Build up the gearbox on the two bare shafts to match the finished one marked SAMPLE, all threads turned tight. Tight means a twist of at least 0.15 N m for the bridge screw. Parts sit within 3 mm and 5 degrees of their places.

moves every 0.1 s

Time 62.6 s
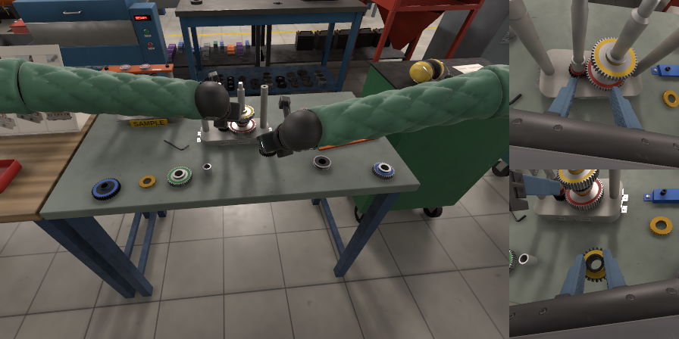C546 R508618391472571565592500539026e644546341 L477617415509570570599500487056e359546335 E494545

R480473522501502500500 L465508463499504500500e462507471
R481474521501502500500 L465508464499503500500e464507470
R481474522500502500500 L465509464500503500500e465508468
R481474522500502500500 L465508465500504500500e465508465
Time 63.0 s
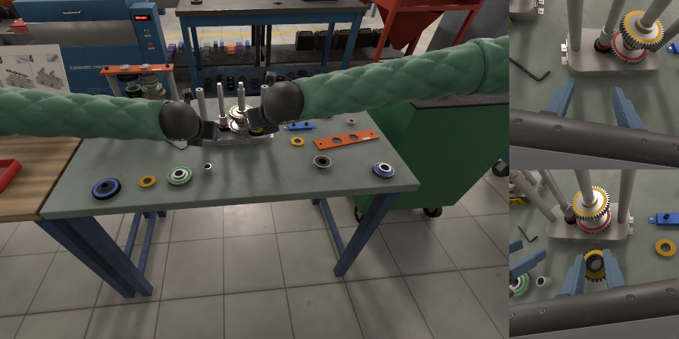C546 R500608401474571565593500537026e636539347 L462621400513571570598500482056e343548321 E494545

R481474522501502500500 L465508464500504500500e464506462
R480474522501502500500 L466508464500504500500e467507461
R480473522500503500500 L469507467500504500500e472505463
R482475521 L473507472499503500500
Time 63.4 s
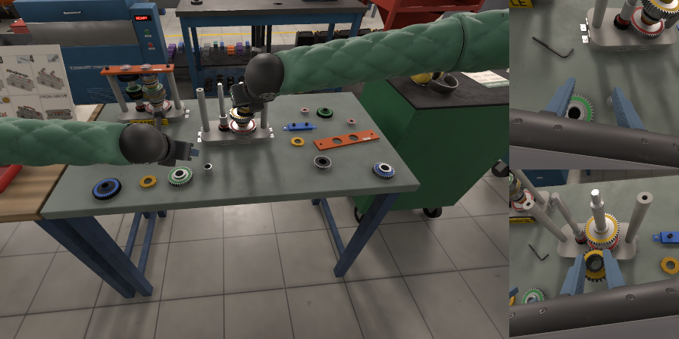C546 R491597411477571566594500533026e627533353 L448624386517571569597500476056e328550303 E494545

R482475522501502501500e476489511 L481504480
R482475523501502501500 L487502485500501500500
R481477524500503500500 L493501491
R480480524500503500500
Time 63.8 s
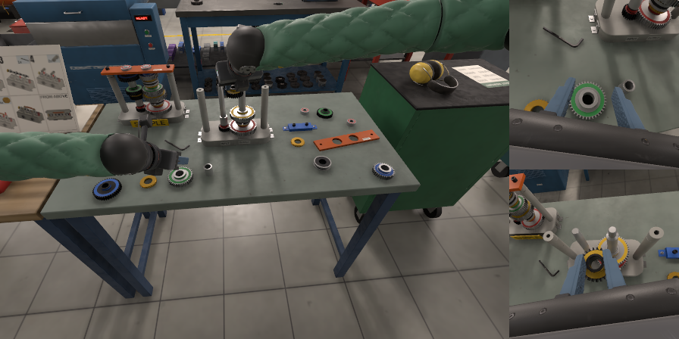C546 R484589420479571567595500530026e617528357 L442626381518571569597500475056e322552294 E494545

R480483524e470496512
R482487522501502500500e472497511
R484492519e475501510
R486497516e478504509
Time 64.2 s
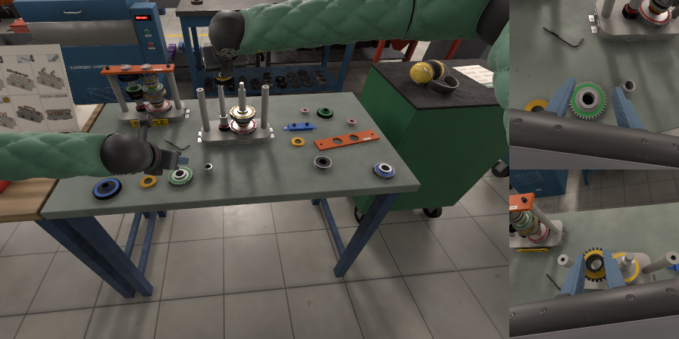C546 R475584431481571568596500528026e607525361 L443626380518571568597500475056e322552294 E494545

R491500511500501501500
R494500507
R497500504
hold
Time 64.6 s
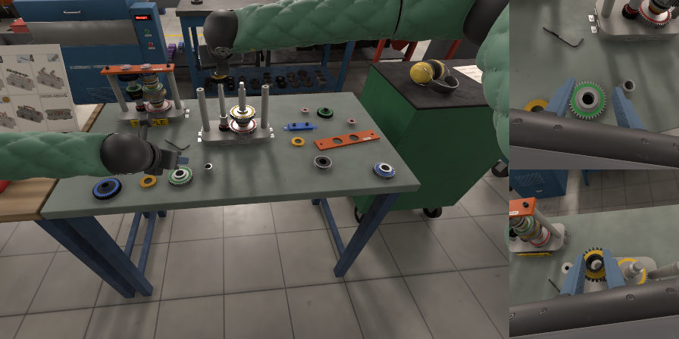C546 R472585435481571568596500527026e603526362 L443626380518571568597500475056e322552294 E494545

hold
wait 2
L501499499
R503497499 L502499499
hold
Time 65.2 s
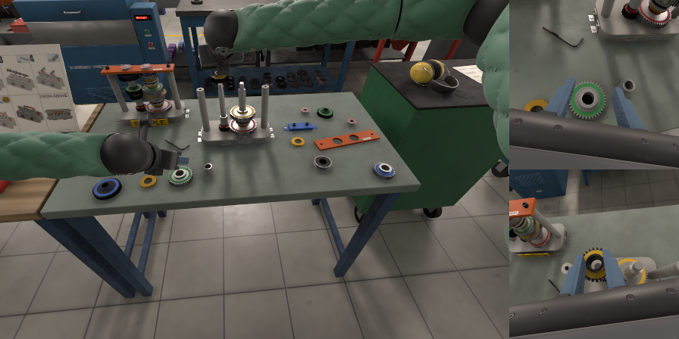C546 R472585435481571568596500527026e603526362 L443626380518571568597500475056e322552294 E494545

L502499499
hold
hold
R501505499 L501506500
R501512499 L500514500
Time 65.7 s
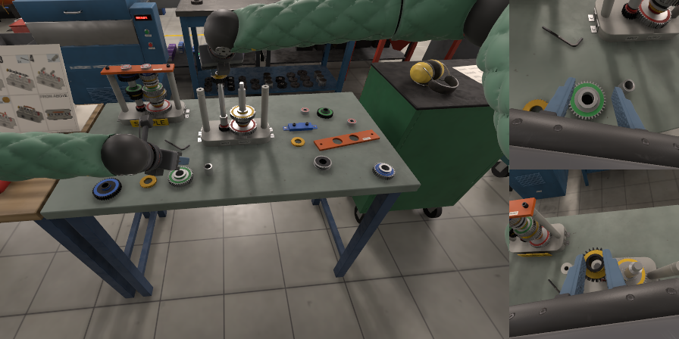C546 R472586435481571568596500527026e603526362 L443627381518571568597500475056e323553294 E494545

R501517500 L500520500500501500500e503510505
R501517500 L500521500e504509506
R501520498 L500519500
R501523498e493515505 L500514499
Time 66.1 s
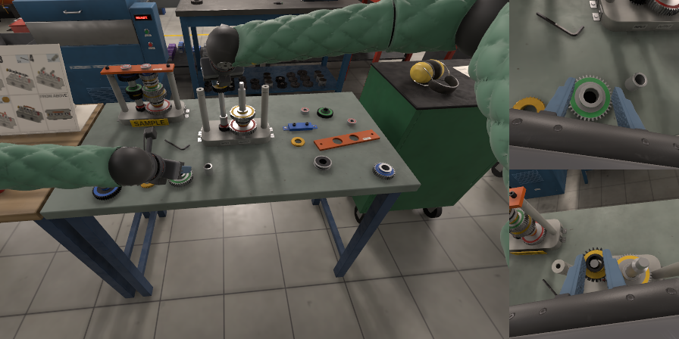C546 R472595435481571568596501527026e603531363 L443636381518571568597500474056e323557295 E494545

R502532499e491519506 L501510498
R501539499e492525506 L501506498500500501460
R502539499e491527506 L501502499500500501460
R502533498e492523505 L501499500500500500460
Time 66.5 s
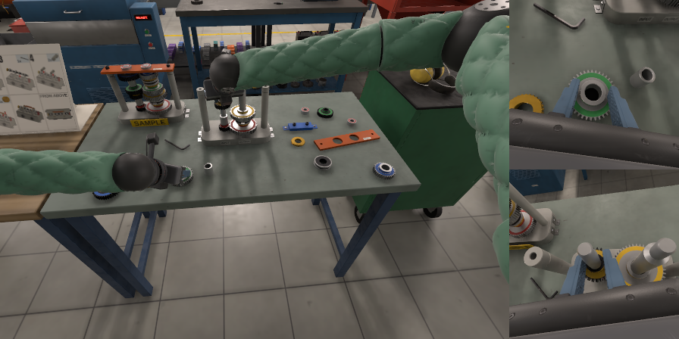C546 R472611435481571568596501527026e601539365 L443640381518571568597500474038e324559296 E494545

R501522499 L501497500500500500462
R501514498
R502505498
hold
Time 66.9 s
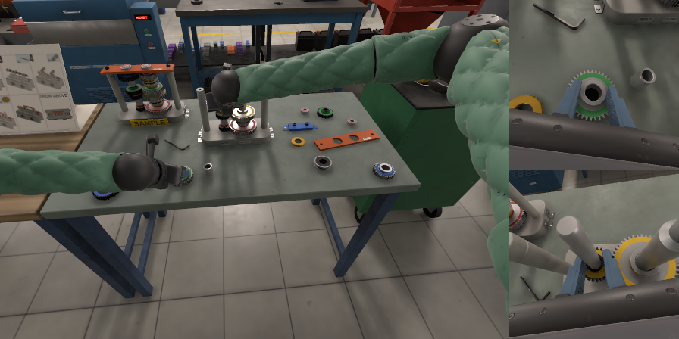C546 R472618435481571568596501527026e601544365 L443640381518571568597500474038e324559296 E494545

hold
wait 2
L502497499
hold
L501497498
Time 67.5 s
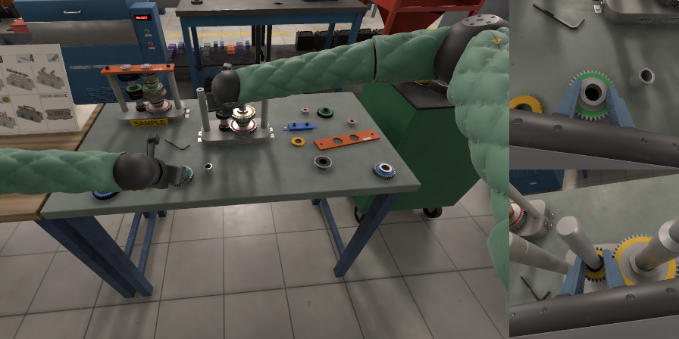C546 R472618435481571568596501527026e601544366 L443640381518571568597500474038e324559296 E494545

hold
L501497499
R501499499500501499511
hold
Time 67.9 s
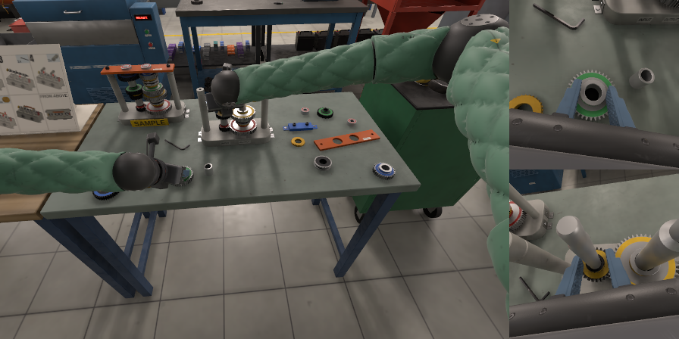C546 R472618435481571568596500526035e600544366 L443640381518571568597500474038e324559296 E494545

R501499499500500500500
hold
L501496499
L501491499
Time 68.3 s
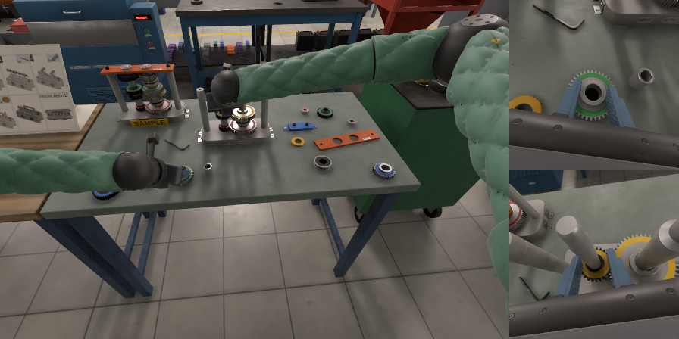C546 R472618435481571568596500526037e600544366 L443639381518571568597500474038e324558296 E494545

R502498498 L501485499
R504495490 L503478501
R507491482 L507471505e505487508
R513489476 L512467511501499500500e510483515
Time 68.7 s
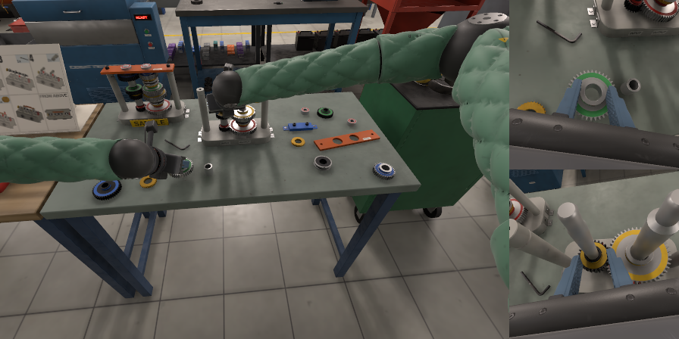C546 R474616430481571568596500526037e603543365 L445630383518571568597500475038e324555296 E494545

R521490475 L516468516501498500500e514484521
R533495479500499500500e530498489 L519470519500498500500e518486524
R545500485500498500507e539500484 L519470521500497500500e520485526
R550504491500497500500e544504480 L519470521e520486525
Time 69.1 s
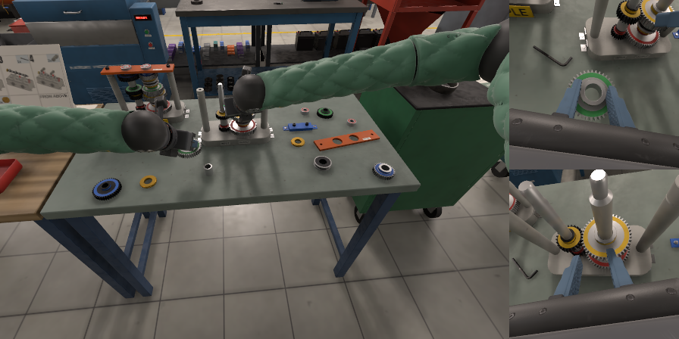C546 R489616422480570568596500528044e616541359 L452618392515571569598500478038e330547305 E494545

R552506495e544506478 L519471520501498500500e519487523
R552505502500498500500e541505477 L518470521501498500500e519486522
R549504509500497500500e536504478 L518471519501498500500e521487522
R548504517e532504479 L518470520500498500500e521486522
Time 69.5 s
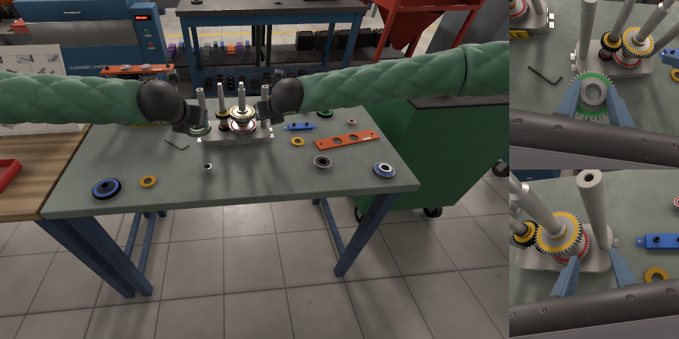C546 R510618424477570567595500532044e635542348 L459606401513571569598500481038e337540314 E494545

R546504522500498500500e525504482 L518471520500498500500e521488521
R544505527500497500500e521503485 L518470521501498500500e522487520
R542504529500497500500e515502488 L518471520501498500500e523487520
R542503531500498500500e512501490 L519471521501498500500e524487520
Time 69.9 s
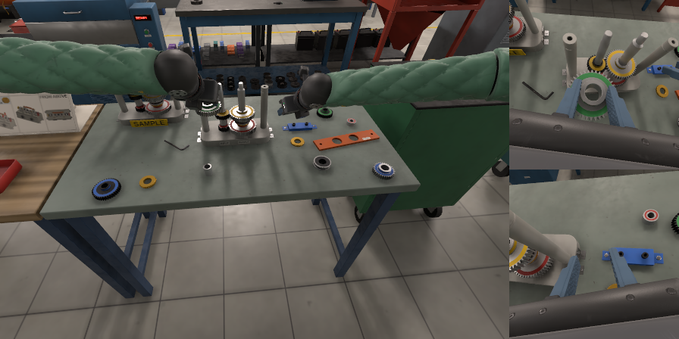C546 R529621437475571566593500536044e646543340 L467595410511571570599500484038e345533321 E494545

R540503530500498500500e508501493 L519474521500498500500e525489520
R540503529500498500500e506501495 L519477522500497500500e526492521
R540502530500498500500e504500497 L521479524501497499500e529493522
R540503530500498500500e501500499 L522483525501498499500
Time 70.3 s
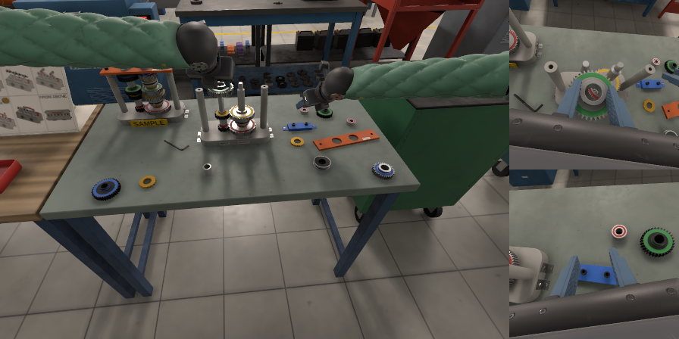C546 R547623450473571565592500538044e651542335 L476586421509571570599500488038e356528329 E494545

R540503530500498500500e498501502 L522487526501498500500
R540502531501498500500e496500504 L521491525
R537503528501498499500e494501506 L518496521501498500500
R534502525500498499500e492501508 L515498518
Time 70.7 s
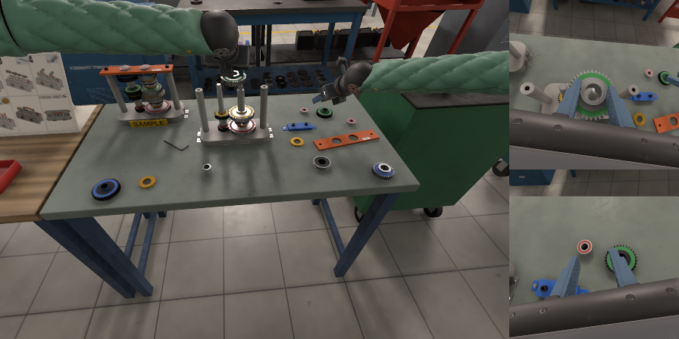C546 R564626463471571564591500542044e652541333 L485585432506571570600500491038e367526337 E494545

R528501520e492504508 L512499514500499500500
R519500514e492505508 L508499509
R512499508501499500500e493505507 L505498505
R506498504
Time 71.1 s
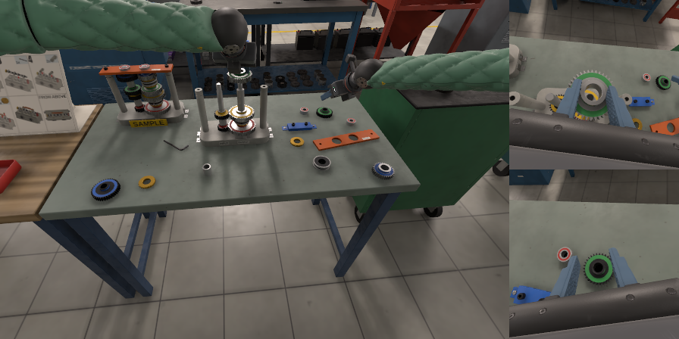C546 R572626469469571564590500543044e652541333 L488585436506571570600500491038e372526340 E494545

L500498499
hold
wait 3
R498498498
R496498497 L497498497
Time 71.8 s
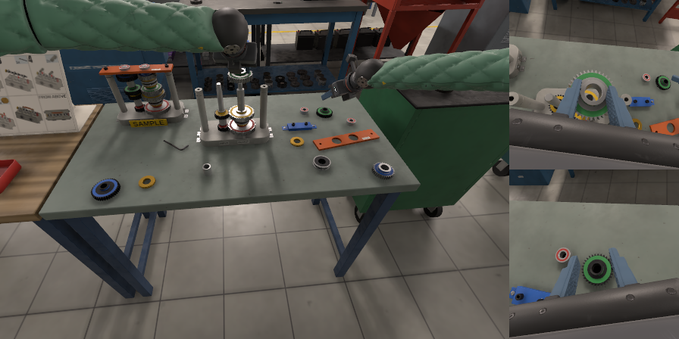C546 R572626470469571564590500543044e652541333 L488585436506571570600500491038e373526340 E494545

hold
hold
hold
R499506498 L500503498
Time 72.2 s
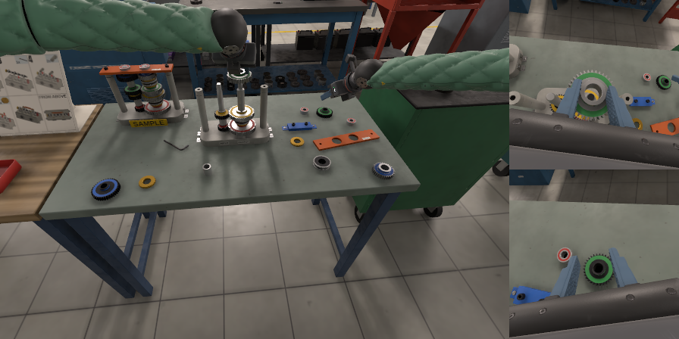C546 R571626470469571564590500543044e652541333 L488585436506571570600500491038e372527340 E494545

R498513498 L500510498
R497520499 L499514498
R497521499 L499515499
R498519499e488512512 L499516498
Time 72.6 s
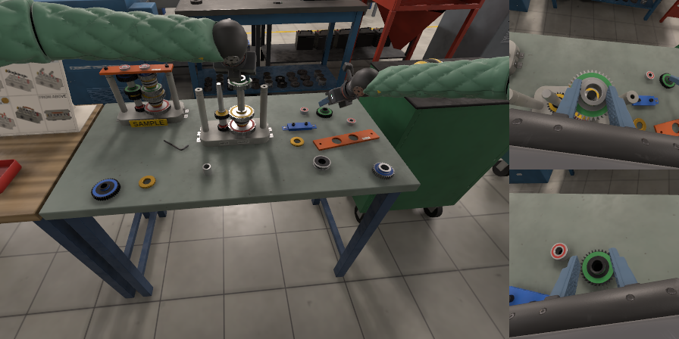C546 R571634470469571564590500543044e651545335 L488591436506571570600500491038e372531341 E494545

R499514498e488509512 L499517498
R499508498 L499523498
R499505497500500500460 L499530498e507521507
R499502498500500500460 L499531498e508520507
